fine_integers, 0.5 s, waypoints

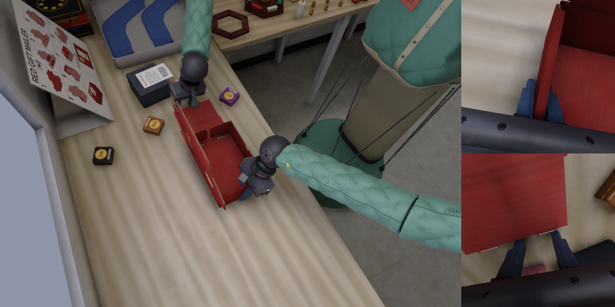R 798 -268 799, 17 -18 -97, 98 -1 17, 40. L 788 137 802, 43 3 -90, -4 -100 -5, 12. Base. Camera 1031 411 1694, -28 -41 -87, -87 48 5
79825,-26789,79851,20712,20178,-89,4022,78803,13656,80171,-30244,805,-6904,1195,0,0,0

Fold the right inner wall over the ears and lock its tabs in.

79478,-25349,83540,22362,18646,1125,3971,79046,13684,78543,-29920,767,-7481,968,8,9,8
